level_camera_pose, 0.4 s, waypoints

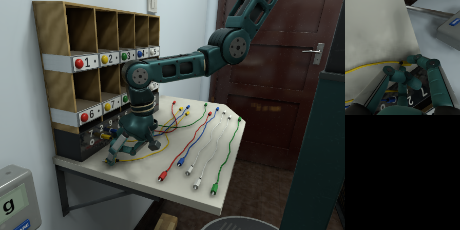R -140 341 555, -51 86 -6, -85 -51 -10, 29, tips 0 29 107, 17 10 152, -17 10 152. Base. Camera 353, 1 35 94, 100 -4 0
R465585389449586494415449490029t500500500i500500500m500500500 B500500500

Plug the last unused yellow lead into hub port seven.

R465585389449586494415449490011i477486487m523487486
